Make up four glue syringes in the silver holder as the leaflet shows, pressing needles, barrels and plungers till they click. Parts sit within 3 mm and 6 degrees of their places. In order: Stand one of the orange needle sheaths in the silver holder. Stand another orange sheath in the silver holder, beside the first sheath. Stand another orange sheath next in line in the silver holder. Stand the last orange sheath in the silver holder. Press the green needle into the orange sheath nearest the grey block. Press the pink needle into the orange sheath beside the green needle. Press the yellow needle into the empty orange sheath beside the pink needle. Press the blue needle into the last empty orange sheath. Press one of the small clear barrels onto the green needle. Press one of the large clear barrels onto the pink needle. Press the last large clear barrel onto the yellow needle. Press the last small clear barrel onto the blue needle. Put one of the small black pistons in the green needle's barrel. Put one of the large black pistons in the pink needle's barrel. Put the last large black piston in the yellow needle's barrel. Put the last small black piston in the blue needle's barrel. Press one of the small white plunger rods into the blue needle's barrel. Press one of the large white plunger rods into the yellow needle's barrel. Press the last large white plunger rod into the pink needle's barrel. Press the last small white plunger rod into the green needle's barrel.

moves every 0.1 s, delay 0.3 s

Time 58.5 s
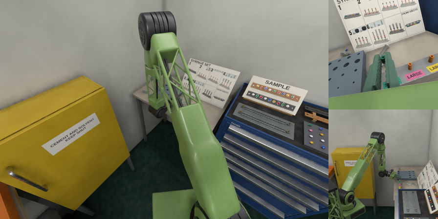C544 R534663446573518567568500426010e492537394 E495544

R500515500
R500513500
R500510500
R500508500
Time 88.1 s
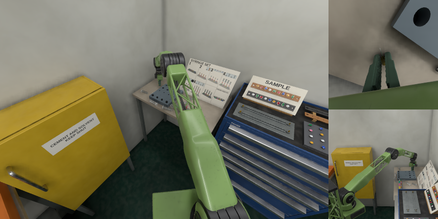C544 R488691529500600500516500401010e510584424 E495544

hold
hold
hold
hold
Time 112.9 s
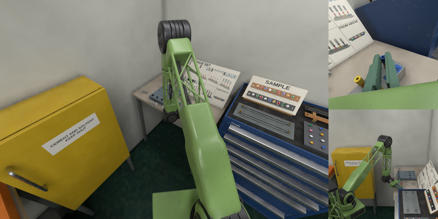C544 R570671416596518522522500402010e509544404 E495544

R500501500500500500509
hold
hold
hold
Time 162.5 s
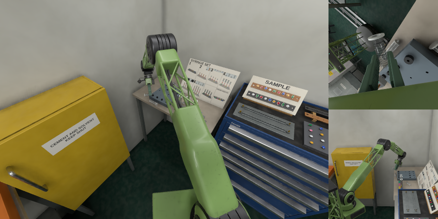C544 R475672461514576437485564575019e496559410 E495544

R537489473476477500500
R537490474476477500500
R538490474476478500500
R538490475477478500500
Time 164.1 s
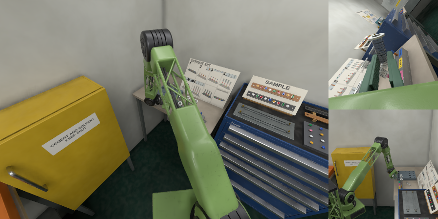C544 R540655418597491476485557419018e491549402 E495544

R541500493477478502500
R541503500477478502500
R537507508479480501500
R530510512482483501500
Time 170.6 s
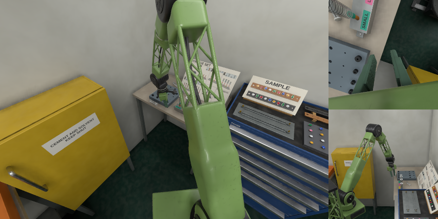C544 R503669435515599502490503401033e511509374 E495544

R481502545
R493502545
R504503538
R508505525
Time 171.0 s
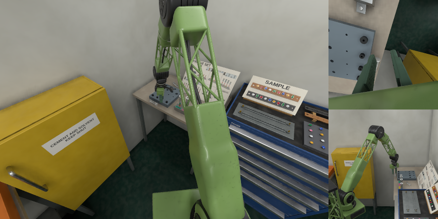C544 R492669452500600500486500401033e512515381 E495544

R505507513
R502506505
R501504501
R500503500
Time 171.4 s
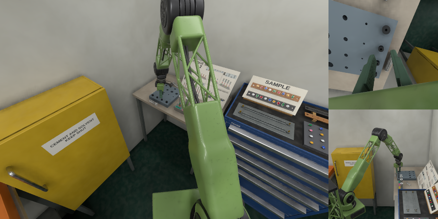C544 R494671461500600500486500401033e513521387 E495544

hold
hold
hold
R501505500500500500492
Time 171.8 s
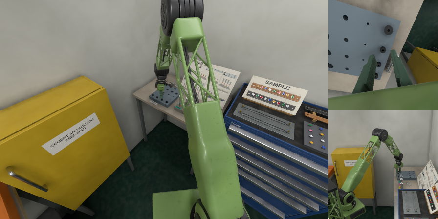C544 R495672462500600500486500401033e513522388 E495544

R501511500
R501516500
R500516500
R500514500
R500511500
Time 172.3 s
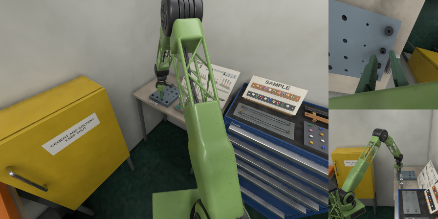C544 R495675462500600500486500401025e513524390 E495544

R500508500
R500505500
hold
hold
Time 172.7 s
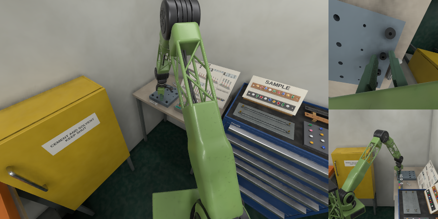C544 R495681462500600500486500401025e512527392 E495544

R500500500500500500475
hold
hold
hold
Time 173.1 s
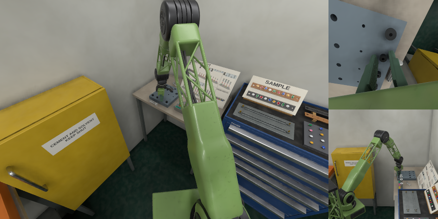C544 R495682462500600500486500401025e512527393 E495544

hold
hold
hold
hold
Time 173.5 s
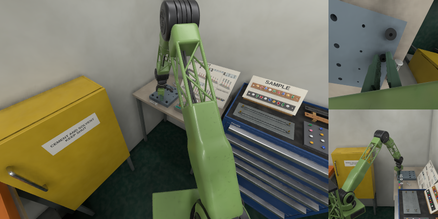C544 R495682462500600500486500401013e512527393 E495544

R500495500
R501490500
R506483497
R513478493
R523473487
R532470483
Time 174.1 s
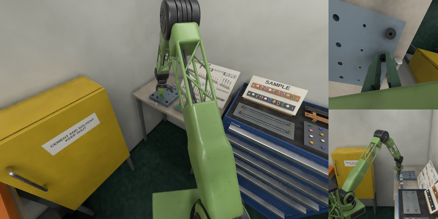C544 R496678461500600500486500401013e513525390 E495544

R539470480
R540469479
R540470479
R539470479499499499500
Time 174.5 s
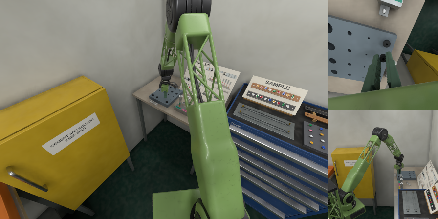C544 R508666455499600501486500401013e522513382 E495544

R536474480
R530479484
R520490490
R510498495
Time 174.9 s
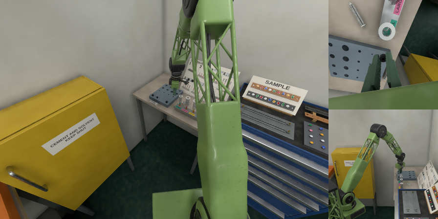C544 R523654447500600500487500401013e533502370 E495544

R503504498
R501504499
hold
hold
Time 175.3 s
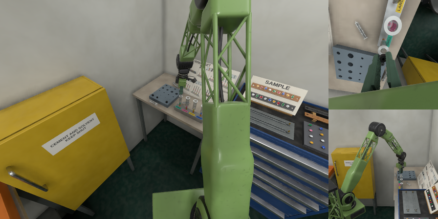C544 R530651443500600500487500401013e536500368 E495544

hold
R500504500
R500509500500500501500
R500511500
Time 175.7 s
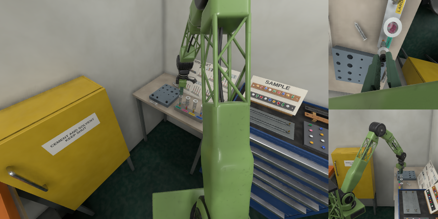C544 R531652443500600500487500401013e536500368 E495544

R500509500
R500506500
R500504501
R500502501
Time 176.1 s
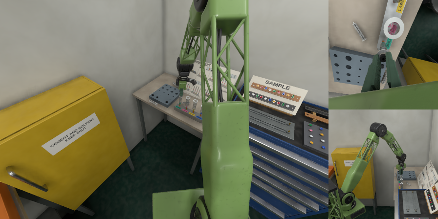C544 R531656443499600500487500401013e536502370 E495544

R500501500
hold
hold
R500500500500500500510
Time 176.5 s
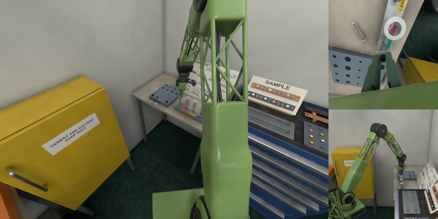C544 R531657443499600500487500401013e536503371 E495544

R500500500500500500505
hold
hold
hold
hold
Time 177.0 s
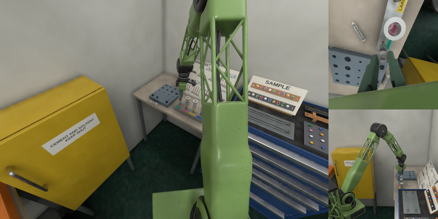C544 R531657443499600500487500401018e536503371 E495544

hold
R500496500
R499491501
R494484503500503500500
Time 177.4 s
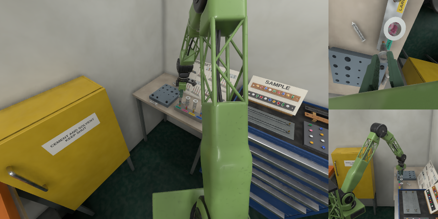C544 R531657443499600500487500401018e536503371 E495544

R486482506500507500519
R473494511500513500500
R463511517500519500500
R459525519500522500500
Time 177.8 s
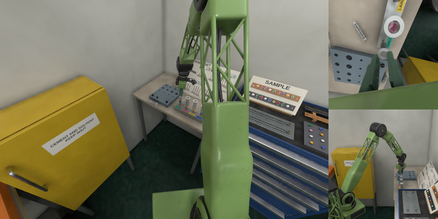C544 R528651444499600500482500402020e535500368 E495544

R462530517500522500500
R468533513500520500500
R476534511500517500500
R486526506500511500500
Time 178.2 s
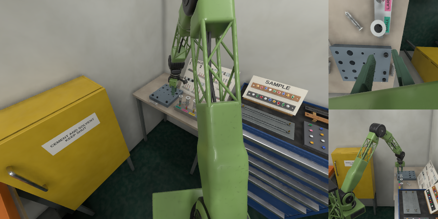C544 R514657450500600500457500409037e525508377 E495544

R494518503500505500500
R498510501501502500500
R500505500
R500502500
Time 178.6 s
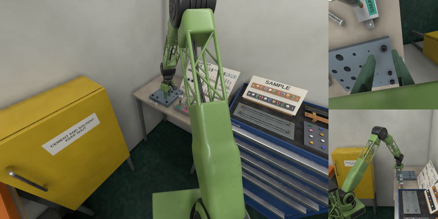C544 R505670454500600499439500421037e519516384 E495544

R500501500
hold
hold
R500505500500500500492
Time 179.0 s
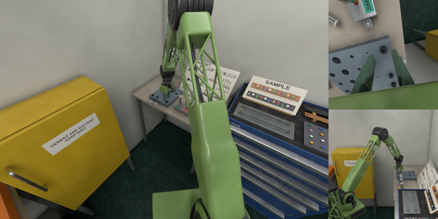C544 R505672454500600500439500421037e519517385 E495544

R500511500
R500516500
R500517500
R500515500
R500511500
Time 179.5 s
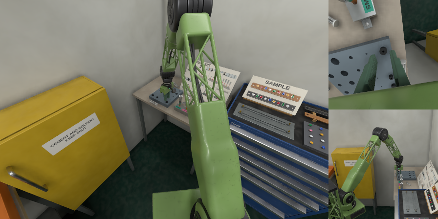C544 R505676454500600500439500421029e519519387 E495544

R500507499
R500505500
R500502500
hold
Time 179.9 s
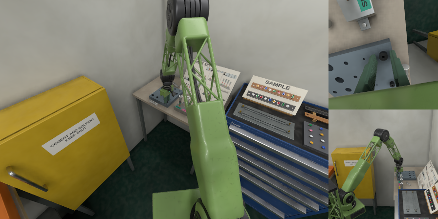C544 R505681454500600500439500421029e518522390 E495544

R500500500500500500471
R500500500
hold
hold
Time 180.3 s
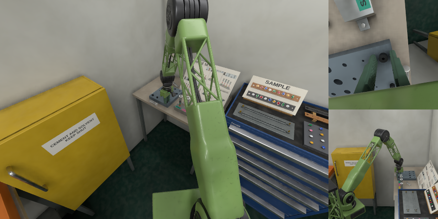C544 R505681454500600500439500421025e518523390 E495544

hold
hold
hold
hold
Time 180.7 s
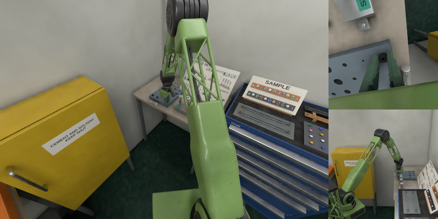C544 R505681454500600500439500421018e518523390 E495544

R500495500
R500489500
R502478499
R504468498
R511457494
R518453490
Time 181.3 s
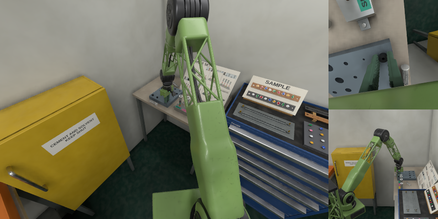C544 R505677454500600500439500421018e519520387 E495544

R527454485
R534458482
R538462480
R540465478499499500500
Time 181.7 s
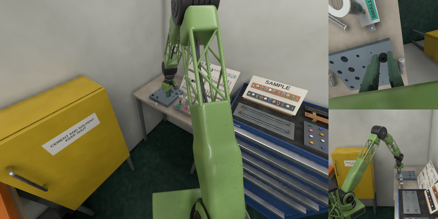C544 R512658450500600500439500421018e525507375 E495544

R541468477
R542474477
R538493479
R531512483
